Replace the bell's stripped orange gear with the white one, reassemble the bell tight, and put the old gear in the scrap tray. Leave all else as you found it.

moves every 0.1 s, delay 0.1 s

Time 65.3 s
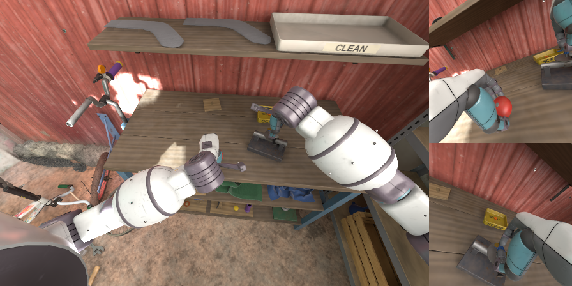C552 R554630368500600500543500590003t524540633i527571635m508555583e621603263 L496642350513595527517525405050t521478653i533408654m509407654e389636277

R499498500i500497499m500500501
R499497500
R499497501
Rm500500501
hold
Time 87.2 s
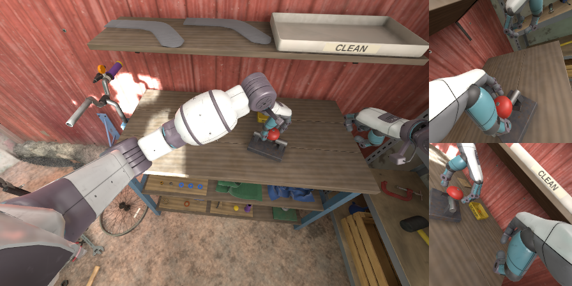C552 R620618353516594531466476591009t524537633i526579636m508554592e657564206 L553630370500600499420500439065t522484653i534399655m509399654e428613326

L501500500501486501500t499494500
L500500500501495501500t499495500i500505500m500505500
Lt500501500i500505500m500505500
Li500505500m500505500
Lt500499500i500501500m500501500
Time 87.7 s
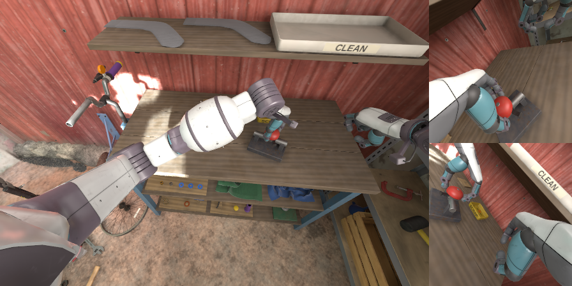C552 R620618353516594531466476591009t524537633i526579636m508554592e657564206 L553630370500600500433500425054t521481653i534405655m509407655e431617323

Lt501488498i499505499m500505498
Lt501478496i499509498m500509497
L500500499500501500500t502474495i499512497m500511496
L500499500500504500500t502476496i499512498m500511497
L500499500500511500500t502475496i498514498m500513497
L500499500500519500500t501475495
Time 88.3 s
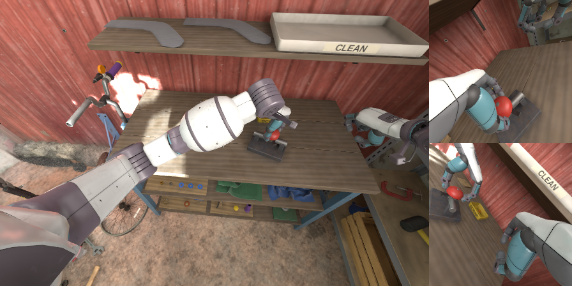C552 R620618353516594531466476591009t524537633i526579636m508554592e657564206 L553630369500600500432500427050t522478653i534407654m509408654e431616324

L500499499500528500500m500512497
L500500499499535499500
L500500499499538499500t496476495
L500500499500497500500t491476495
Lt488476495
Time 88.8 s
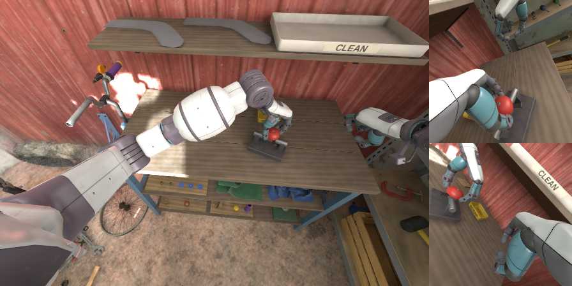C552 R620618353516594531466476591009t524537633i526579636m508554592e657564206 L553630369500600501406500465049t531477653i533407655m507409654e426610328

hold
hold
Li499511498m500514496
hold
L498500504500503500500
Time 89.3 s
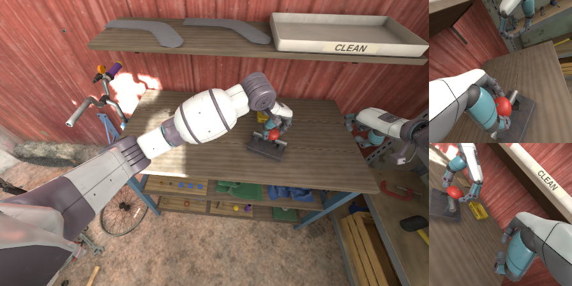C552 R620618353516594531466476591009t524537633i526579636m508554592e657564206 L554630369499600501413500451049t523478653i534409655m508407655e427612327

L498500504500506500500
L497500504500508500500
L498500503500509500500t493475494
L498500503500507500500
L500500500500500500500
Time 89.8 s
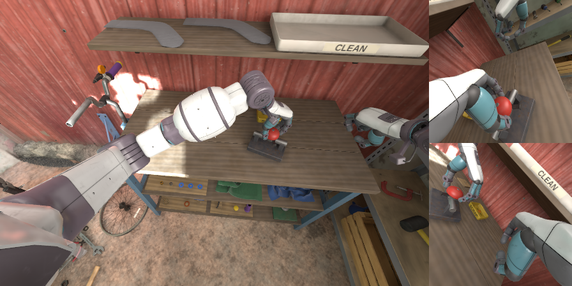C552 R620618353516594531466476591009t524537633i526579636m508554592e657564206 L553630369499600501409500459049t526478653i534408655m508408655e426611328

Lt489476494
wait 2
L499500501
Lt493477495m501512497
L499500501500501500500t495489498i500505499m501506498
L499500501500500500500t500501500i499500500m500501500
L499500501500499500500i500499500m500499500
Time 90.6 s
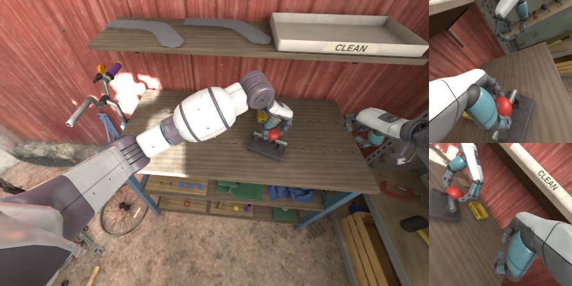C552 R620618353516594531466476591009t524537633i526579636m508554592e657564206 L554630369499600501410500457050t525478653i534408655m508408655e426611328

L500499501500498500500t499501500
L500497500i500499500m500499500
L500493500t499501500i500499500m500499500
L499485500t499504500i500494500m500494500
L498477499t497508500i500492500m500491500
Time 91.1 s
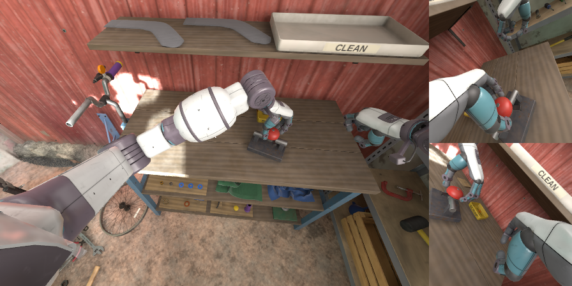C552 R620618353516594531466476591009t524537633i526579636m508554592e657564206 L554629369500600501411500455054t526481653i534406655m508406655e427611328

L489473495502499498500t497510500i500490500m501489500
L474475488505498496500t497506500m501493500
L459481483508496494500
L452485480510496493500
L451488478510495492500
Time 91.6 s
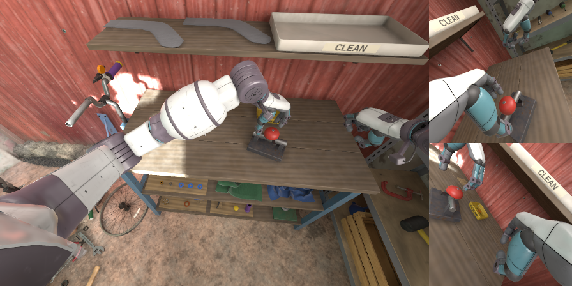C552 R619619353516594531466476591009t524537633i526579636m508554592e657564206 L545617366504600507412507453075t522490654i534395655m509394655e416610327

L452489479509496492500
L458491481508496493500
L465492485507497495500
L475495488505498496500
L483497493503498498500
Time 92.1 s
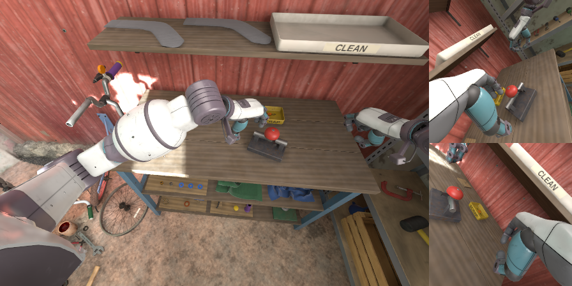C552 R620618353516594531466476591009t524537633i526579636m508554592e657564206 L524612357516596523418526450075t522490654i534395655m509394655e390612313

L491499496501499499500
hold
hold
hold
hold
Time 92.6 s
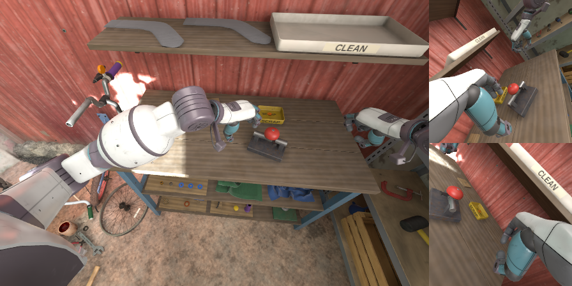C552 R620618353516594531466476591009t524537633i526579636m508554592e657564206 L519611355518595526419529449075t522490654i534395655m509394655e384612309

hold
hold
hold
hold
hold
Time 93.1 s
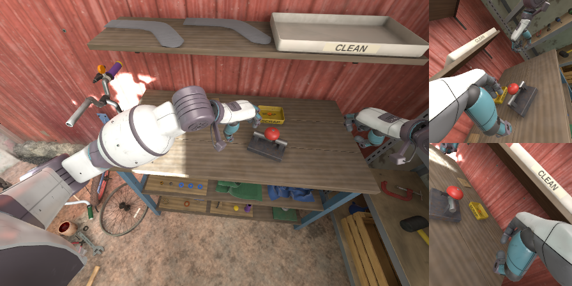C552 R620618353516594531466476591009t524537633i526579636m508554592e657564206 L519611355518595526419529449075t522490654i534395655m509394655e384612309

hold
hold
hold
hold
hold
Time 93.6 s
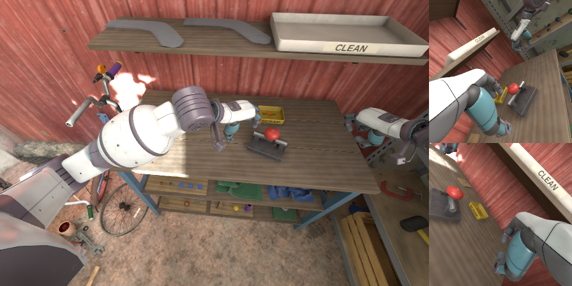C552 R620618353516594531466476591009t524537633i526579636m508554592e657564206 L519611355518595526419529449075t522490654i534395655m509394655e384612309

done
